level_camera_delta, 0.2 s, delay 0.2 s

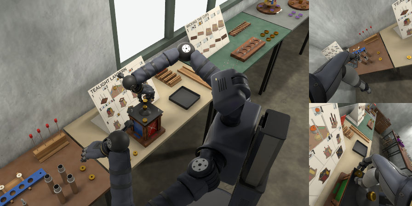R -53 1097 1140, 0 100 0, 74 0 68, 27, tips 15 26 125, 24 68 126, 7 68 125, -10 40 66, -21 39 59. L -205 939 640, 0 100 0, 90 0 -44, 96, tips 15 12 123, 21 -106 124, 4 -106 125, -13 -107 122, -28 -104 102. Base. Camera 1287, 0 70 71, 100 0 0

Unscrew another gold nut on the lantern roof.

R500500500500499500478t500506500i500493500m500495500r500500500l500500500 L500500500 B500500500
